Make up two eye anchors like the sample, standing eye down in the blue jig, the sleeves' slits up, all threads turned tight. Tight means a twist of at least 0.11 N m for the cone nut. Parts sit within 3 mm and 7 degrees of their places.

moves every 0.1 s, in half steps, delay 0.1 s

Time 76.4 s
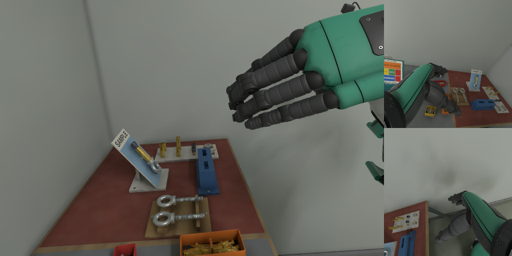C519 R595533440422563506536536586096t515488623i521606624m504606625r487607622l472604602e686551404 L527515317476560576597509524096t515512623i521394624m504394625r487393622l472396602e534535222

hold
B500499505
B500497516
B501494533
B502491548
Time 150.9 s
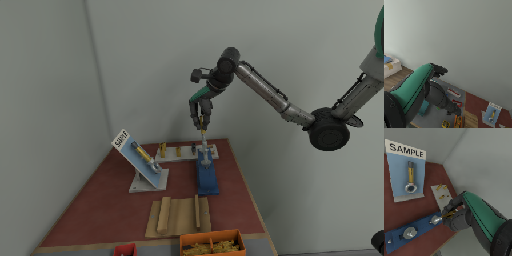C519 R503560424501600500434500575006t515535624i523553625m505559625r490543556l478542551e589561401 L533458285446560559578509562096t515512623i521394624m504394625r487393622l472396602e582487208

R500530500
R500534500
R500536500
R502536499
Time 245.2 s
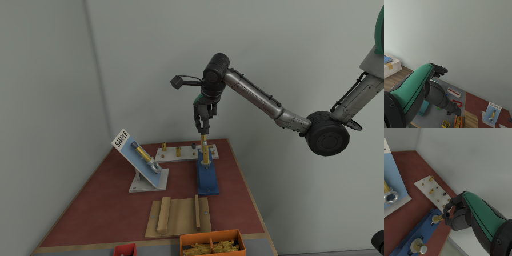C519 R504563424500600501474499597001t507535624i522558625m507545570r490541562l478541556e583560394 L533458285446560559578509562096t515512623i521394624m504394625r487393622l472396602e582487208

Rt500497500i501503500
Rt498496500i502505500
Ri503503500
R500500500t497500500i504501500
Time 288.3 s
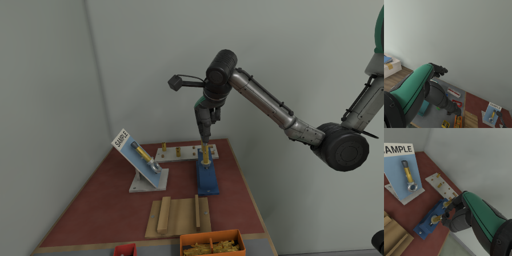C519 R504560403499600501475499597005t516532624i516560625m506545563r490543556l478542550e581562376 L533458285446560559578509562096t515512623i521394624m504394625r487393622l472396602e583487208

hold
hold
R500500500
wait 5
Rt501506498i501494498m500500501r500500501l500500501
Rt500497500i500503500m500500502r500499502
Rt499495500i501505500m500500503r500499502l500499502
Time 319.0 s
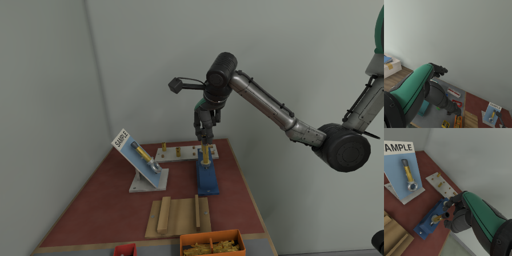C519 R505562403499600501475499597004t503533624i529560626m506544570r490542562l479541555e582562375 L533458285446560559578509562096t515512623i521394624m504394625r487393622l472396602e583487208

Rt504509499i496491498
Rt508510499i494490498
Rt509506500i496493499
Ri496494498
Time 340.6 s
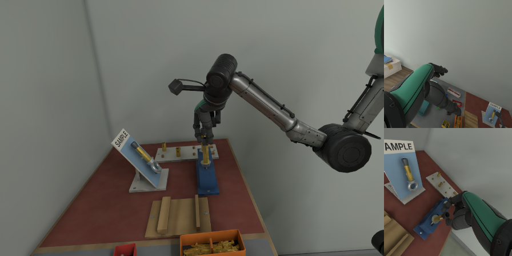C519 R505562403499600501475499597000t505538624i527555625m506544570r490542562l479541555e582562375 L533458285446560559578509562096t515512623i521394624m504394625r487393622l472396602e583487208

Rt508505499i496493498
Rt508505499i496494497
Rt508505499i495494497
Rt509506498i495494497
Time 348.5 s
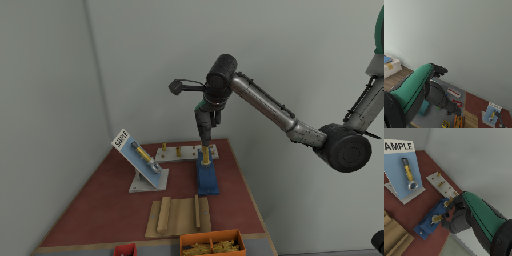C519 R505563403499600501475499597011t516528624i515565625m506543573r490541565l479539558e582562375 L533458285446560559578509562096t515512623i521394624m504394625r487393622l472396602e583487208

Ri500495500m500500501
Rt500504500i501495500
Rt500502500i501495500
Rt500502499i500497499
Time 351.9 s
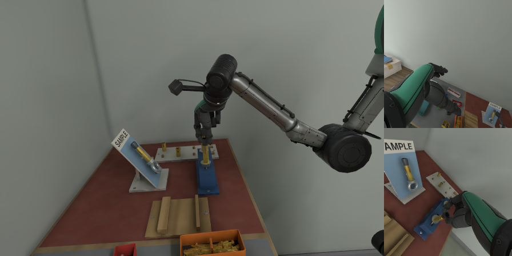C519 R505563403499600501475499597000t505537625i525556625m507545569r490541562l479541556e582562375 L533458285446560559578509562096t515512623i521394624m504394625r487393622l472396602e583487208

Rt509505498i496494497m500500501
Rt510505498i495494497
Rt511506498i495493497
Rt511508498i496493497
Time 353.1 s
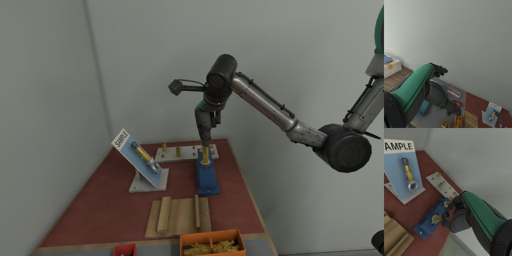C519 R504563403499600501475499597011t513528625i518565625m507545570r490541562l479541556e582562375 L533458285446560559578509562096t515512623i521394624m504394625r487393622l472396602e583487208

Rt488506500i512494500
R500500500t494507499i506493499
Rt501509499i499492498
Rt507510499i495490498
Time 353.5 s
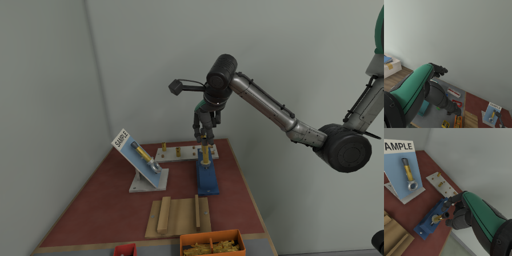C519 R504563403499600501475499597000t503536624i528557625m507545570r490541562l479541556e582562375 L533458285446560559578509562096t515512623i521394624m504394625r487393622l472396602e583487208

Rt508509499i495491498
Rt508505499i496494498
hold
Rt508505499i496494497
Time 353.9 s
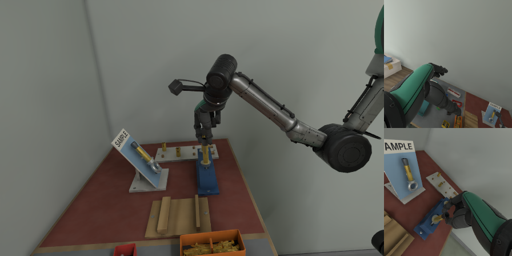C519 R505563403499600501475499597000t505537624i525556625m507545570r490541562l479541556e582562375 L533458285446560559578509562096t515512623i521394624m504394625r487393622l472396602e583487208

Rt508506499
Rt509506499i496494498
hold
Rt510507498i497494497
Ri497493497
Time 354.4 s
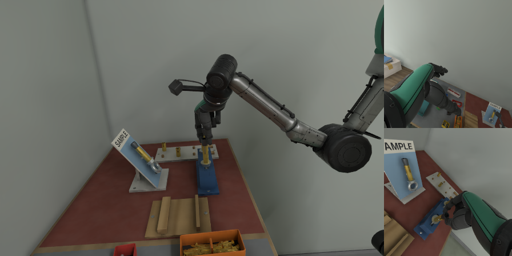C519 R505563403499600501475499597000t507536624i522558626m507545570r490541562l479541556e582562375 L533458285446560559578509562096t515512623i521394624m504394625r487393622l472396602e583487208

Rt507506498
Rt498492501i500507501
Rt497488502i502511502
Rt497490501i503510501
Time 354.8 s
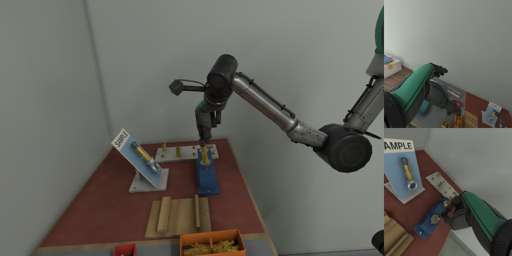C519 R505563403499600501475499597000t511537624i520557624m507545570r490541562l479541556e583562375 L534457285446560559578509562096t515512623i521394624m504394625r487393622l472396602e583487208

Rt496496500i505503500
Rt493502500i506498500
Rt492504500i506495500
Rt496506500i504495500
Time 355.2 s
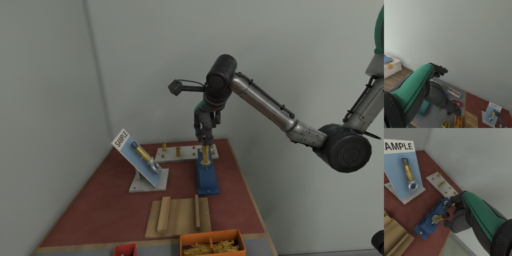C519 R504563403499600501475499597008t504531624i526562625m507545570r490541562l479541556e582562375 L533458285446560559578509562096t515512623i521394624m504394625r487393622l472396602e583487208

Rt501507500i500494500
Rt506509499i496492498
Rt508509499i494490498
Rt509505500i496493498
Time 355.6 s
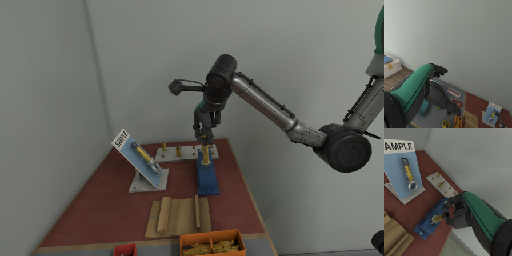C519 R504563403499600501475499597000t504538624i527556625m507545570r490541562l479541556e582562375 L533458285446560559578509562096t515512623i521394624m504394625r487393622l472396602e583487208

hold
Ri497494497
Rt507506499
Rt507506499
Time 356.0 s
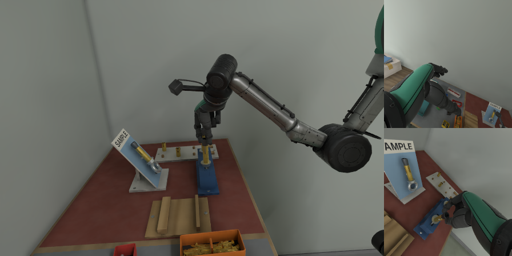C519 R505563403499600501475499597000t505536625i525556625m507545570r490541562l479541556e582562375 L533458285446560559578509562096t515512623i521394624m504394625r487393622l472396602e583487208

hold
Rt508506499
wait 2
Rt505507498
Rt501502499i500499499
Rt498497500i502504500
Rt498495500i502505500
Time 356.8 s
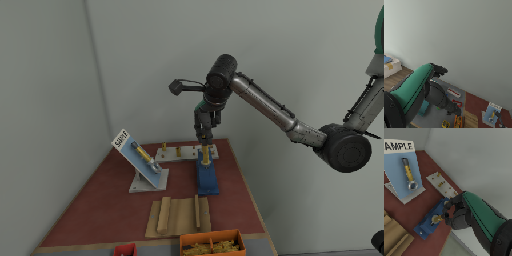C519 R504563403499600501475499597001t505536624i525558625m507545570r490541562l479541556e582562375 L533458285446560559578509562096t515512623i521394624m504394625r487393622l472396602e583487208

Rt502494500i499505500
Rt506495500i494505500
Rt509496500i491504500
Rt501500500i499500500
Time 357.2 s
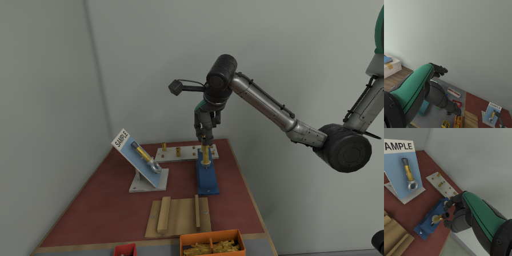C519 R505563403499600501475499597010t510529624i520565625m507545570r490541562l479541556e582562375 L533458285446560559578509562096t515512623i521394624m504394625r487393622l472396602e583487208

Rt499500500i501499500m500500501r500500501l500499501
Rt502499500i497501500m500499504r500499503l500498503
Rt506499500r500499503
R500500500500498500500t505497500i497504501r500500502l500499502
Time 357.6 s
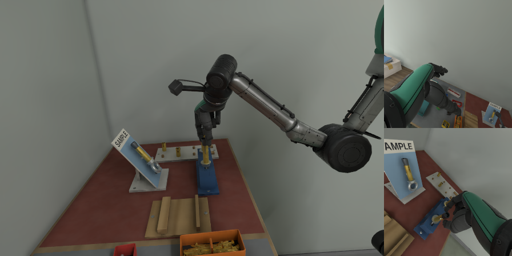C519 R504563403499600501475499597011t513528624i517565625m507544573r490540565l479539558e582562375 L533458285446560559578509562096t515512623i521394624m504394625r487393622l472396602e583487208

R500498500500494500500i497503500r500500501l500500501
R500496500500490500500i498502500
R500494500500484500500t500499500
R500496500499480498500
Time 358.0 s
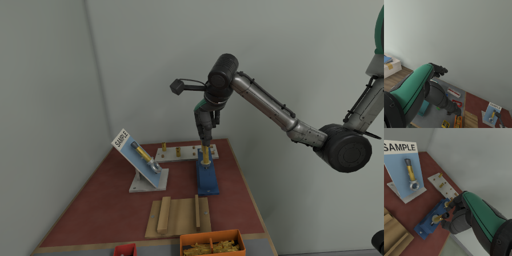C519 R504562403499600501468499595014t515526624i515568625m507544574r490540566l479539559e583563376 L533458285446560559578509562096t515512623i521394624m504394625r487393622l472396602e583487208

R500496500499482498500
R501496502500486500500
hold
hold
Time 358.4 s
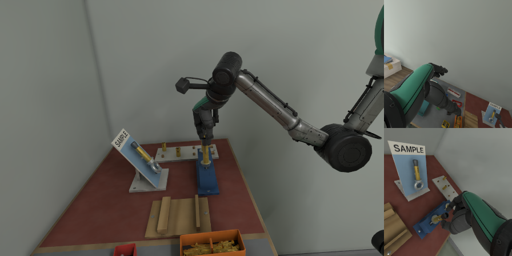C519 R504562403499600501459499591015t515526624i515568625m507544574r490540566l479539559e584563377 L533458285446560559578509562096t515512623i521394624m504394625r487393622l472396602e583487208

hold
hold
hold
R499500498
hold
hold
hold
R500498500
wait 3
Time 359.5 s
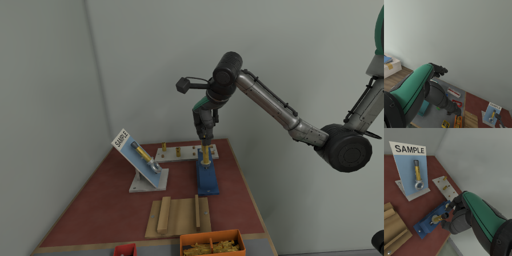C519 R504561403499600501459499591015t515526624i515568625m507544574r490540566l479539559e584563377 L533458285446560559578509562096t515512623i521394624m504394625r487393622l472396602e583487208

Rt500505500i500496500
R500500500
Rt500505500i500495500
Rt500504500i500495500
Rt500504500i501495500
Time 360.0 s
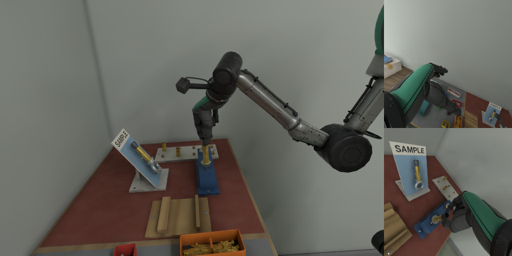C519 R504562403499600501459499591007t515531624i515563625m507544574r490540566l479539559e584563377 L533458285446560559578509562096t515512623i521394624m504394625r487393622l472396602e583487208

Rt500499500i501495500
Rt500503499i500496499
Rt501509497i501492497m500500498r500500498l500500498
Rt501515496i502489496m500500497r500500497l501500497
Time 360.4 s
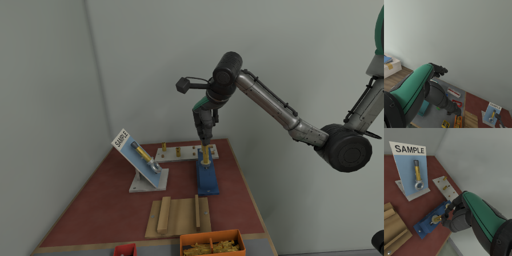C519 R504562403499600501459499591005t515532624i515560625m507544573r490540565l478539559e584563377 L533458285446560559578509562096t515512623i521394624m504394625r487393622l472396602e583487208

Rm500500497
Ri502488496m500500497r500500497l501501497
Rm500500497r500500497
Rm500500497r500500497l500500498
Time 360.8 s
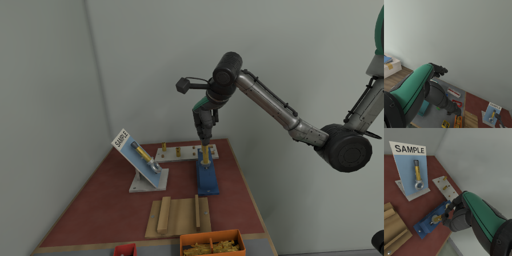C519 R504562403499600501459499591004t515533624i516560625m507544569r490540561l479540555e584563377 L533458285446560559578509562096t515512623i521394624m504394625r487393622l472396602e583487208

Rm500500497r500500497l500500498
hold
Rm500500497r500501497l500501498
R500498500500504500500
R500498500500506500500m500500497
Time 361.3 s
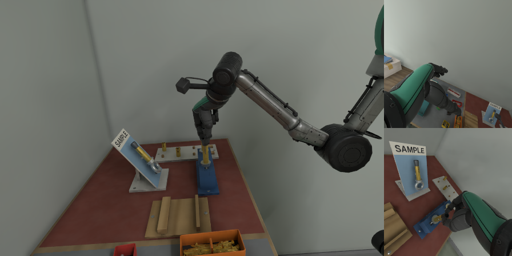C519 R504562403499600501459499591004t515533624i516560625m507544565r491541558l479540552e584563377 L533458285446560559578509562096t515512623i521394624m504394625r487393622l472396602e583487208

R500500500500508500500m500501498r499501499l500501499
R500500500500506500500
R500498500500506500500
R500498500500506500500t502513496r500502499
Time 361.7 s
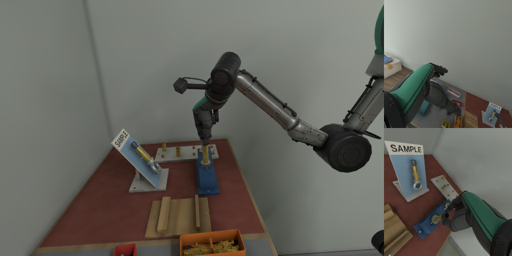C519 R504562403499600501464499593005t515533624i516560625m507545563r490542557l478541551e583563376 L533458285446560559578509562096t515512623i521394624m504394625r487393622l472396602e583487208

R500500500500508500500
R500500500500508500500
R500500500500508500500
R500500500500506500500
